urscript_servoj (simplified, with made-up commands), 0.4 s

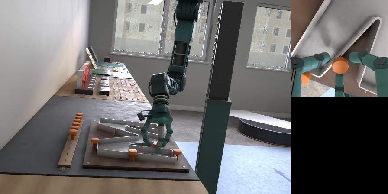R joints -81 7 96 19 -68 151, 107 397 49, -1 -1 -100, 32 -95 1, 44, tips 0 -30 151, 26 15 151, -27 16 151. Torso joints 808. Base. Camera -10 1415 422, 17 -97 -19, -98 -19 11
servoj([-1.4177, 0.1146, 1.6768, 0.3310, -1.1849, 2.6358])
rq_move(179)
set_thumb([0.000, -0.030, 0.151])
set_index([0.026, 0.015, 0.151])
set_middle([-0.027, 0.016, 0.151])
set_torso([0.808])
set_base([0.000, 0.000, 0.0000])

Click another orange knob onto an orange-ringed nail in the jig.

servoj([-1.4179, 0.1161, 1.7013, 0.3277, -1.2086, 2.6448])
rq_move(166)
set_thumb([0.000, -0.034, 0.152])
set_index([0.030, 0.018, 0.152])
set_middle([-0.029, 0.017, 0.152])
set_base([0.000, 0.000, 0.0001])
